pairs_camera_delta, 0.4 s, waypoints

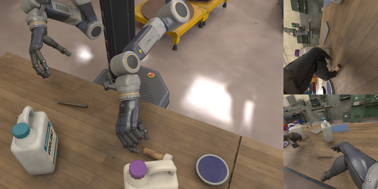R -296 -112 887, 65 70 30, -42 66 -62, 96, tips 15 -12 123, 21 106 124, 4 106 125, -13 107 122, -28 104 102. L -3 144 749, 54 75 38, 49 -65 58, 24, tips 15 -20 125, 15 -74 125, 6 -44 74, -10 -40 66, -22 -39 60. Camera 705, -1 -66 -75

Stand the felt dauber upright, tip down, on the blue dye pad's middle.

R: position x=+0 y=+0 z=+0 rotation rx=+0.0 ry=+0.0 rz=+0.0 | L: position x=+22 y=+31 z=+17 rotation rx=+0.1 ry=+0.0 rz=+0.0 grip=-1 thumb thumb_x=+0 thumb_y=+0 thumb_z=+0 index index_x=+0 index_y=+0 index_z=+0 middle middle_x=+0 middle_y=+0 middle_z=+0 ring ring_x=+0 ring_y=+0 ring_z=+0 little little_x=+0 little_y=+0 little_z=+0
